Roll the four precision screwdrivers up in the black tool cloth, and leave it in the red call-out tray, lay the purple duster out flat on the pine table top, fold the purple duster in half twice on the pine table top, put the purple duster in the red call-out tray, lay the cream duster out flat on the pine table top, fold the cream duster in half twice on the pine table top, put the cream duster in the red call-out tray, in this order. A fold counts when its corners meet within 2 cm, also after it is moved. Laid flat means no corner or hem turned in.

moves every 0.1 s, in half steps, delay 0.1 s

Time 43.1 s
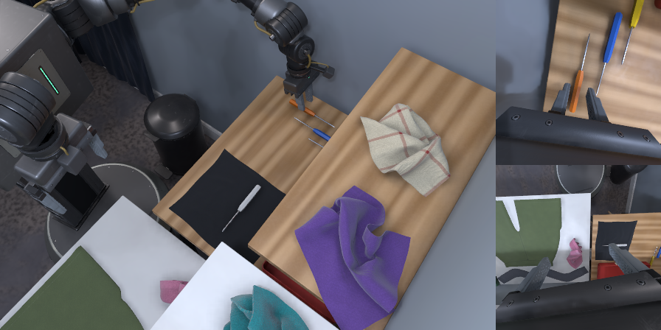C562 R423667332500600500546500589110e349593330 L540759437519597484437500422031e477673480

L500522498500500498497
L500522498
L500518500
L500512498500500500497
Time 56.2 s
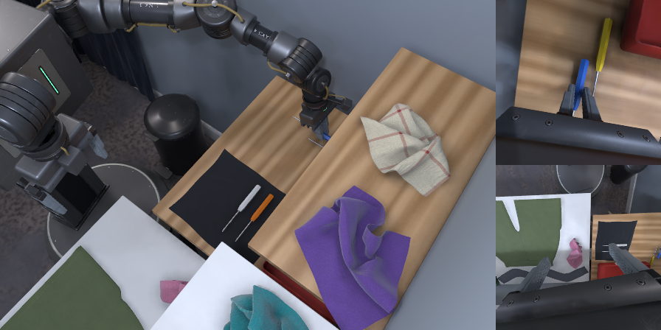C562 R423667332500600500546500589110e349593330 L550761412524595481436500423015e479681453

L487470493
L483474485500502500500
L476480473500514500500
L468486463500528502500
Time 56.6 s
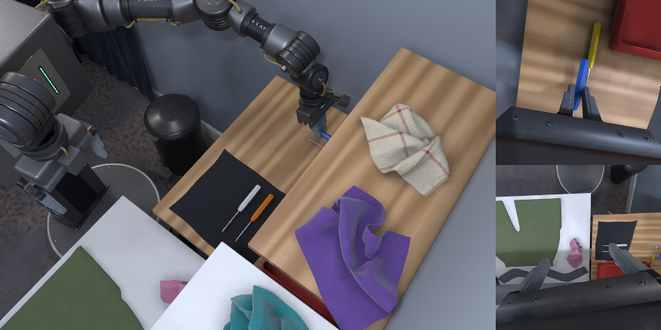C562 R423667332500600500546500589110e349593330 L548756409524595480435500424015e479678455

L462492453500536502500
L457496448500538500500
L456498446500538500500
L456498446498538500500
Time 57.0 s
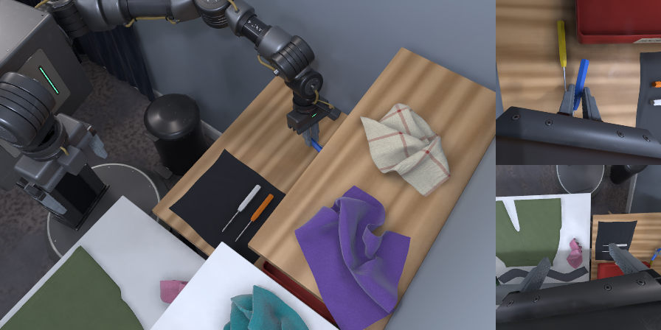C562 R423667331500600500546500589110e349593330 L539755399517595475416500445015e479675454

L456498446498538500500
L458496446500536500500
L458496444500536500500
L458496446500536500500
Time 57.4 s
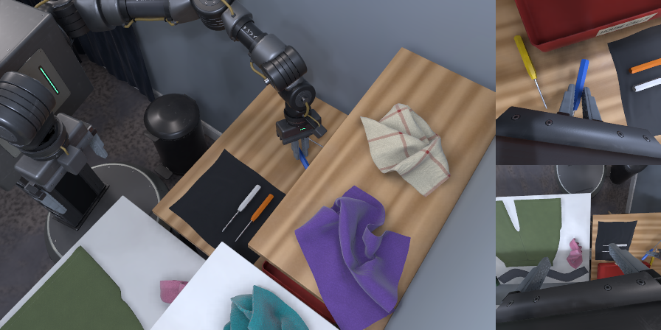C562 R423667332500600500546500589110e349593330 L530754387510595471405500469015e479673449

L456498447500538500500
L456498447500538502500
L458498446500536502500
L458496444500536500500
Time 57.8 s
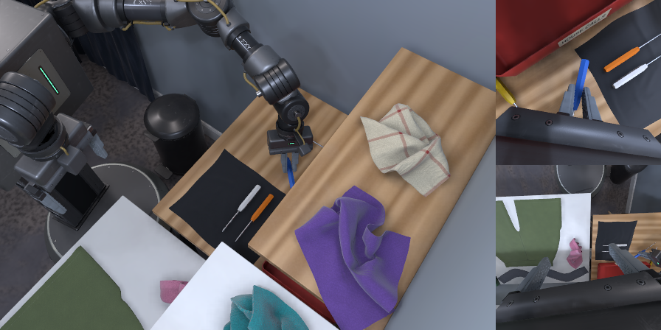C562 R423667332500600500546500589110e349593330 L522754378502595469400500492015e478672444

L458496446500538500500
L457496448500538500500
L457498448500536500500
L458498446500536500500
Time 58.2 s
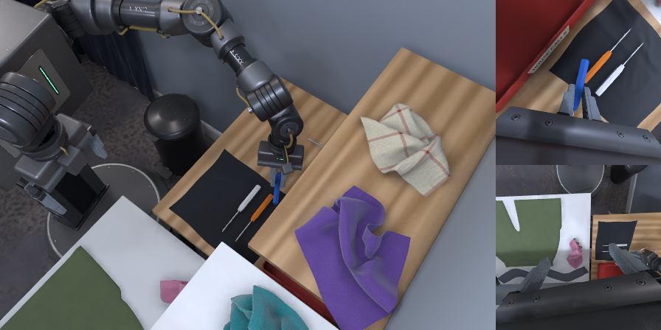C562 R423667331500600500546500589110e349593330 L514753367494595470402500519015e475671434

L456496446500536500500
L456496446498536500500
L458500446498538500500
L462504447500536500500
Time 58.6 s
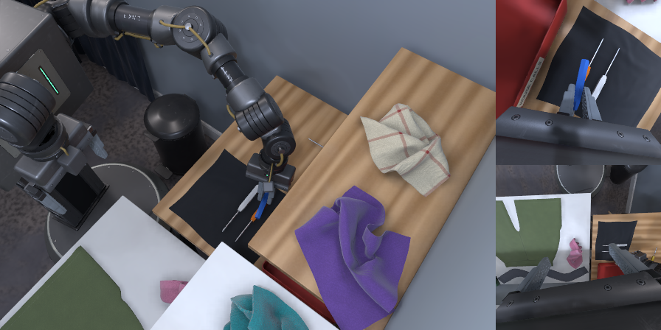C562 R423667331500600500546500589110e349593330 L504753354486595472411500546015e470671420

L468514447500528500500
L476522447500518500500
L483528452500512500500
L486530459500510500500
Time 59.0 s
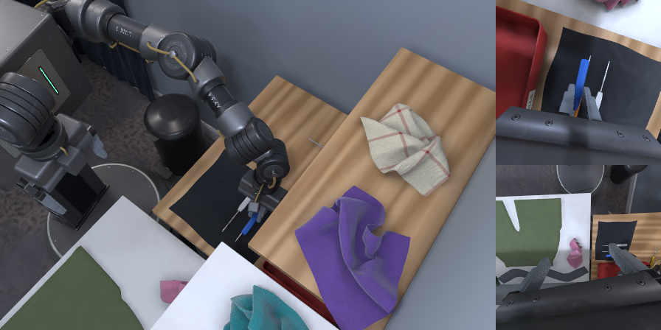C562 R423667331500600500546500589110e349593330 L499757344481595475420500559015e463676406

L491526471
L494522482
L500516492
L500516498
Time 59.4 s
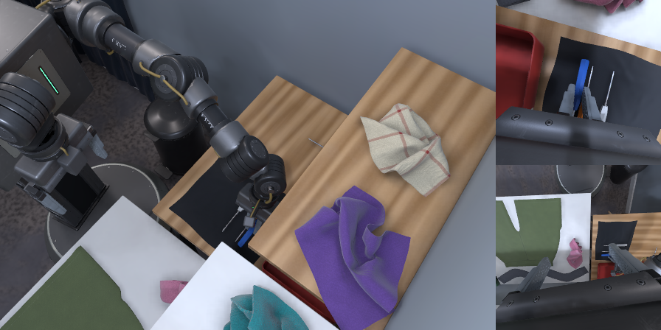C562 R423667331500600500546500589110e349593330 L497762339481595476421500561015e459682401

L500514500
L498514500500502500500
hold
hold
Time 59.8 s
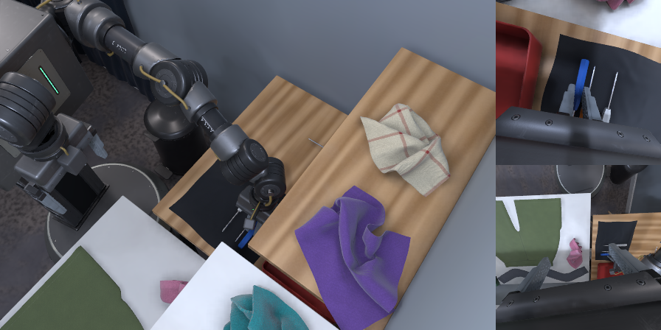C562 R423667331500600500546500589110e349593330 L497764339480595476422500562015e459684400

hold
L502500500
hold
L500500500500500500504
hold
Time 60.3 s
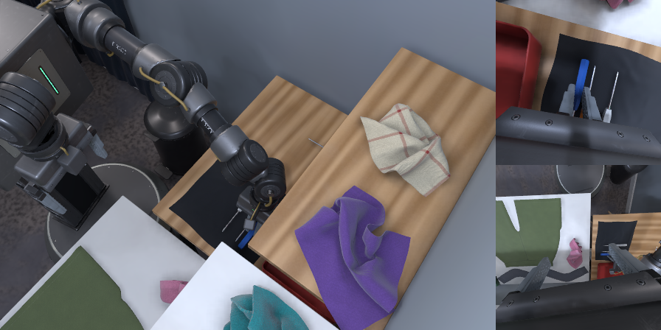C562 R423667331500600500546500589110e349593330 L498764339481595476422500562015e458685400

hold
hold
hold
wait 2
L503484505
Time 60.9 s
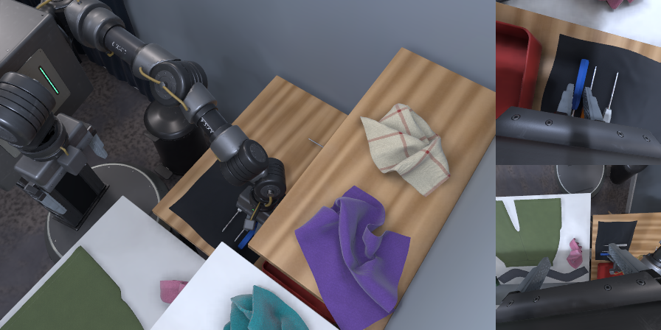C562 R423667331500600500546500589110e349593330 L498764339481595476422500562019e459684400

L504468507
L509460513500498498500
L512466517500496500500
L520476526498484500500
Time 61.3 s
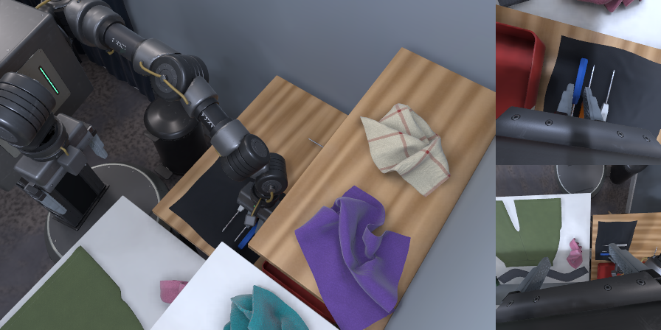C562 R423667331500600500546500589110e349593330 L499758341482595476421500561019e461678403

L529484534496472501500
L534490544494466500500
L538492547494464500503
L540494547494464499500
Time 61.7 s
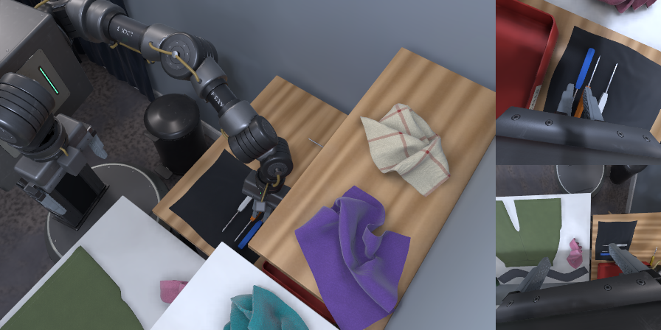C562 R423667331500600500546500589110e349593330 L504755347486594470412502548019e467675412

L538494547494464499500
L538494547494464500500
L538494547494464500500
L540496547494464500500
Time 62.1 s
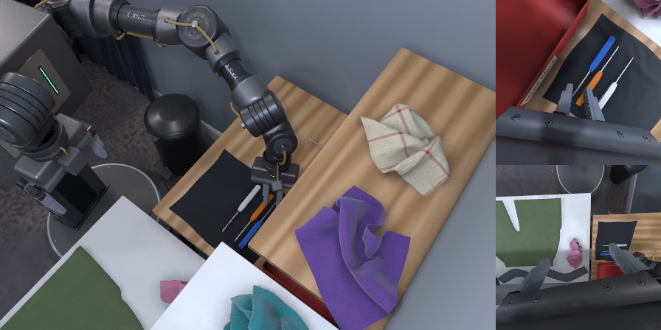C562 R423667331500600500546500589110e349593330 L512754356495593464403504524022e474674428

L540496547494464500500
L540496547494462500500
L538496545496464499500
L538496547496464499500
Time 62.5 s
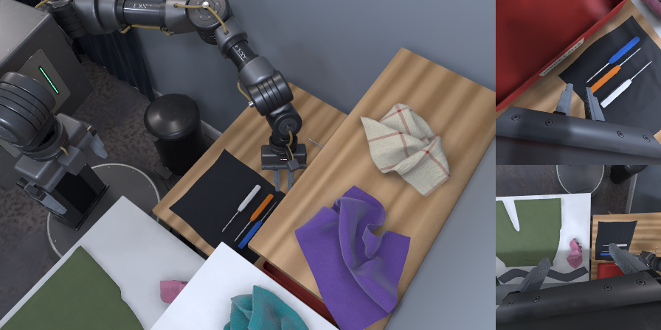C562 R423667332500600500546500589110e349593330 L521753367506591459400504494022e478675444

L538496547494464500503
L540496547494464500500
L540496547494464499500
L540494547494462499500
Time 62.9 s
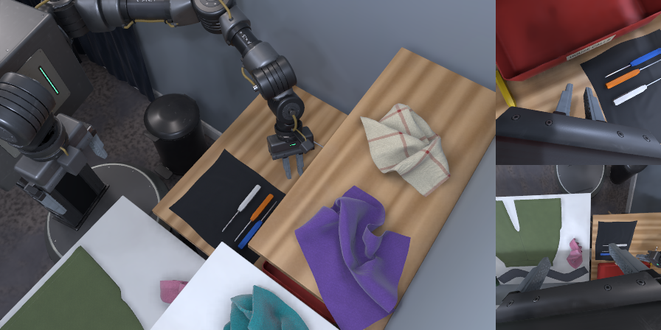C562 R423667332500600500546500589110e349593330 L529752377516590459405503470025e479676454

L538494547494462499500
L538494547494464500500
L540496545494464500500
L543500544494464499500
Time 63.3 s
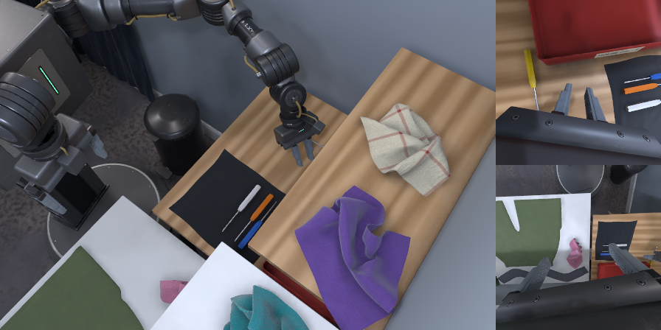C562 R423667332500600500546500589110e349593330 L537751386527588461416502446025e480678461

L545504540494466499500
L553512534496470499500
L562522526500476500500
L565532519500480500500
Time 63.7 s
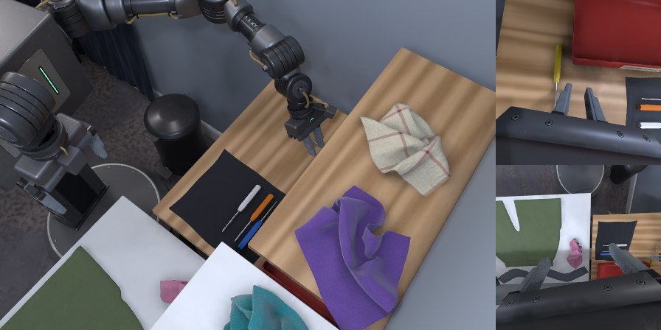C562 R423667332500600500546500589110e349593330 L547753394536586465431500428025e480681461

L564534514500482500500
L543520509500488500500
hold
L502498500
